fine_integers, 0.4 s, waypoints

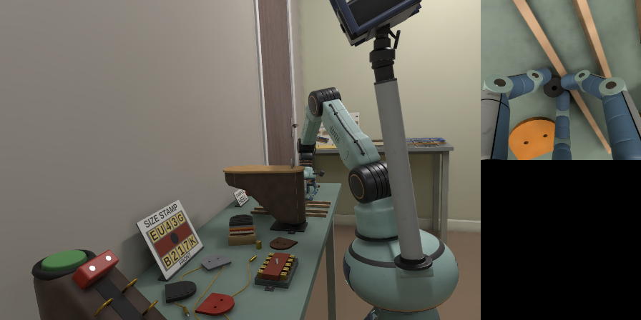R 227 -418 21, 1 29 -96, 89 43 14, 18, tips 0 -21 146, 8 4 141, -16 12 146. Base. Camera 89 1107 485, 27 -95 -17, -96 -26 -8
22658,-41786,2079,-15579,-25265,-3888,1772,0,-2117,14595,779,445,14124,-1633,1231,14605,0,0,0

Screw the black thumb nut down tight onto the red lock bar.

22450,-42083,3298,-15575,-25265,-3891,336,0,-1251,14236,753,465,14107,-900,249,14161,-6,-5,0
